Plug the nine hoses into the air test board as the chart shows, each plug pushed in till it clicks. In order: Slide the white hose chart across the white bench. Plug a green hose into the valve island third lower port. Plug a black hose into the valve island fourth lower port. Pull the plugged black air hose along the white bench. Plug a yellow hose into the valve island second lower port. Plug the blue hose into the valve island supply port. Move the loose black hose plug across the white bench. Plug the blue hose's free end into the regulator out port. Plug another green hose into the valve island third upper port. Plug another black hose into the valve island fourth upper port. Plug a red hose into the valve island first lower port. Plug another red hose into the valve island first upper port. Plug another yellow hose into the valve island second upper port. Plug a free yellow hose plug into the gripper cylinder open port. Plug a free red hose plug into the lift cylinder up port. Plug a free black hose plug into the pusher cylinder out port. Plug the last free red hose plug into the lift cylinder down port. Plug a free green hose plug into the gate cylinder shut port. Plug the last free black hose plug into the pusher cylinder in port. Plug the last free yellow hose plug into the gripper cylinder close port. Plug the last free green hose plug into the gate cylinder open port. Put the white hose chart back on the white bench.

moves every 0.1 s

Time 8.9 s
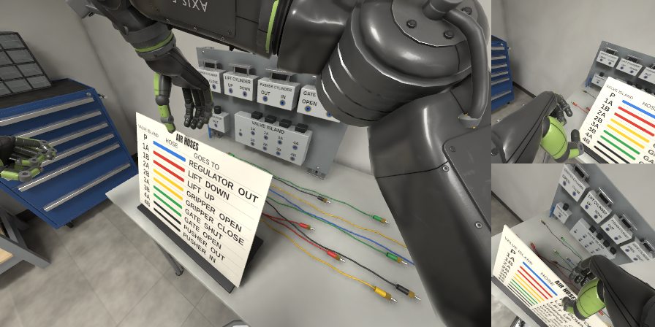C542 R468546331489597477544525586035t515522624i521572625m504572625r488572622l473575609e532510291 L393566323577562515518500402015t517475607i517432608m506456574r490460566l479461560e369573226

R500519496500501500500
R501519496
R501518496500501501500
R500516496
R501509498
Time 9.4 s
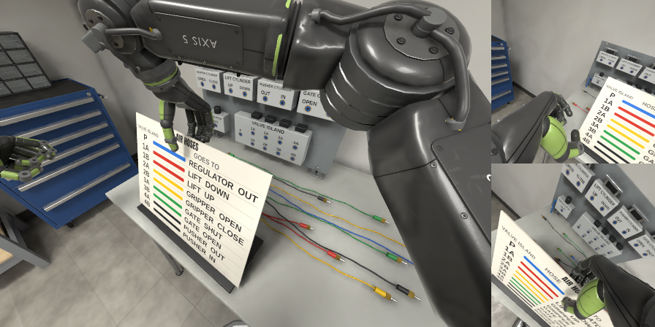C542 R467556329488597477545526586035t515522624i521572625m504572625r488572622l473575609e535512294 L392566323577562515518500402015t517475607i517432608m506456574r490460566l479461560e369573226

R501502499
hold
hold
Rt500504500i500496500m500495500r500495500l500496500
hold
Ri500496500m500495500r500495500l500495500
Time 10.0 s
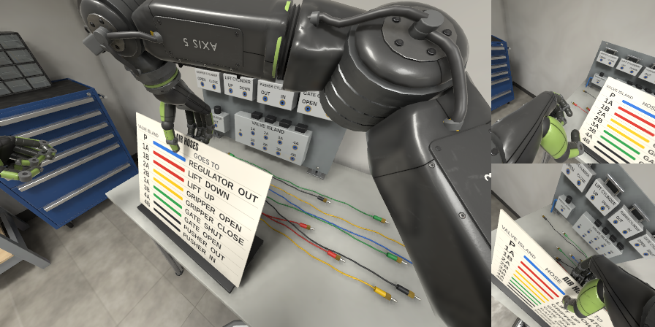C542 R467557329488597477545526586028t515525624i521568625m504568625r488568622l473571609e535513295 L393566323577562515518500402015t517475607i517432608m506456574r490460566l479461560e369573226

Rt500503500i500496500m500495500r500494500l500495500
Ri500496500m500495500r500495500l500495500
Rt499503500i500496500m500495500r500494500l500495500
Rt499503500i500495500m500495500r500494500l500495500
Ri500495500m500495500r500494500l500495500
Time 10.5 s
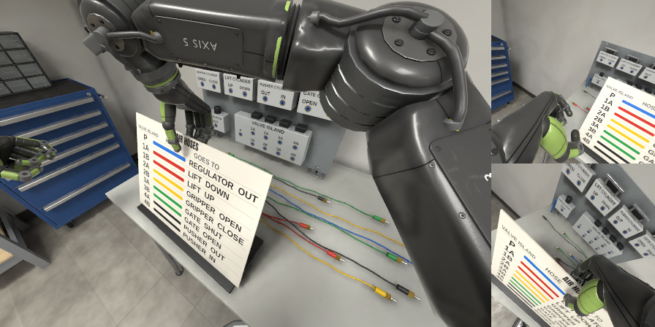C542 R467557329488597477545526586017t515529624i521562625m504560625r488560622l472564609e535513295 L393566323577562515518500402015t517475607i517432608m506456574r490460566l479461560e369573226

Rt500503500i500495500m500495500r500494500l500495500
Rt500504500i500495500m500495500r500494500l500494500
Ri500495500m500495500r500494500l500494500
Rt500504500i500495500m500495500l500494500
Rt500504501i500499500m500495500
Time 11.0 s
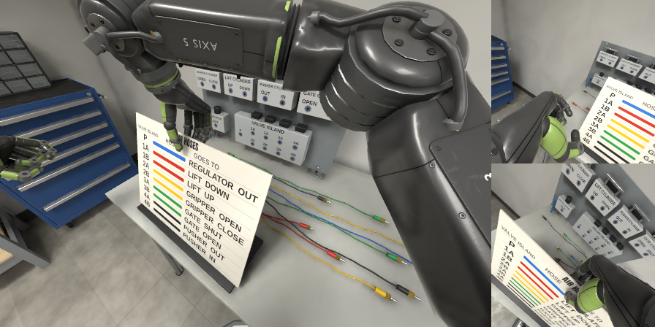C542 R468557329488597477545526586006t515534624i521556626m504554626r487552622l472555609e535513294 L392566323577562515518500402015t517475607i517432608m506456574r490460566l479461560e369573226

Rt500504500m500500499l500497500
Rt500505500i500501499
Rt500506500m500501499
Rt500505500
Rt500502500r500499499
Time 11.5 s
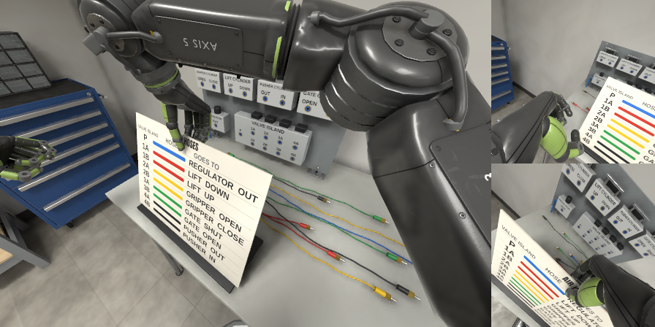C542 R467557329488597477545526586001t515540625i521557625m504555625r487552622l472553609e535513294 L392566323577562515518500402015t517475607i517432608m506456574r490460566l479461560e369573226

Rt502515494i499492497m500496498r500497498
R502498500498500501500t504529485i499483494m501491496r501495498
R503497501495500502500t506538476i499478490m501488494r501494497
R504495502491500504500r501493497
R506491503489500506500i499478489m500487493r501493497l500499500
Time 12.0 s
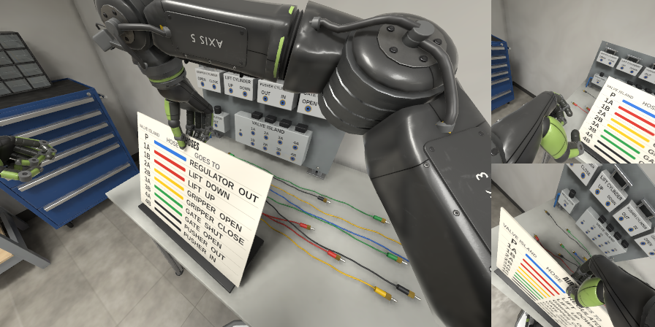C542 R468556329484593468543536583000t516543623i519556625m504554625r487551622l472553609e536514296 L393567323577562515518500402015t517475607i517432608m506456574r490460566l479461560e369573226

R511485504489500506500t505536478
R517479503491500505500
R526475500494500503500i500477489m504489495
R535477498t503537477i500476488r501498499
R541485495e538487496
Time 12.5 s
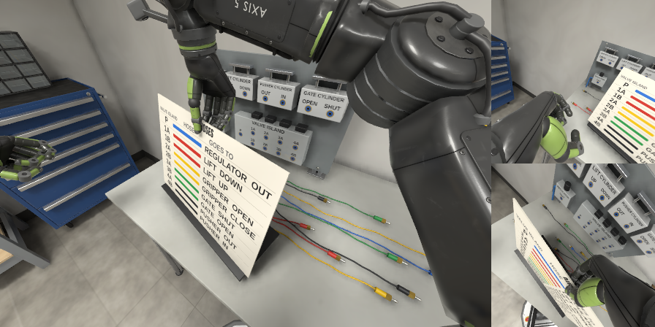C542 R480547330479588458540547578000t518543624i521556625m505552625r488546620l472552609e545513297 L393566322577562515518500402015t517475607i517432608m506456574r490460566l479461560e369573225

R546492493499499501500m501489493r500500501e544487495
R548495493e546493496
R549496494e544499496
R549497494t500536477r500501500e543501494
R548496493500500499500e541497488
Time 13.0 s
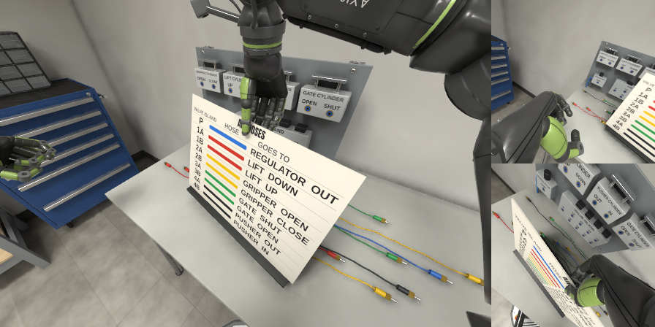C542 R506547326478588458540548578000t518543624i521556625m506553625r488548621l472552609e571510294 L392566323577562515518500402015t517475607i517432608m506456574r490460566l479461560e369573225

R547495492e540494482
R547495491500499500500t499536478r500497498e539499483
R548496492e539505485
R549496493e538508484
R549496494e536510483
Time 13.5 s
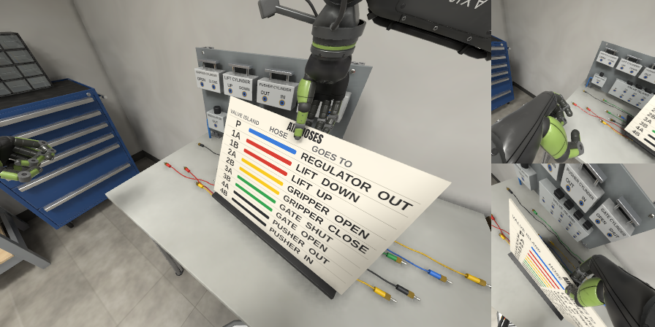C542 R531547322479588458539547579000t518543624i521556625m507553625r487547620l472552609e593511285 L392567323577562515518500402015t517475607i517432608m506456574r490460566l479461560e369573225

R549496494500500500500e533506478
R548496493e531503474
R547496492e530507475
R548496492500499500500e528513479
R548496492e526514479
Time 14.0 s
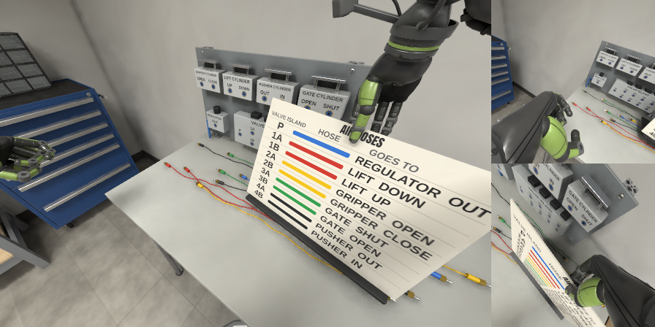C542 R557546318479589459539546580000t518543624i521556625m507553625r487547620l472552609e610516272 L392566323577562515518500402015t517475607i517432608m506456574r490460566l479461560e368573225

R548496492500500499500e523510475
R548496493t498536478m498487493r501497499e521510475
R548496492e520514478
R548497492e518516481
R548497492m504491495r501498499e516517481
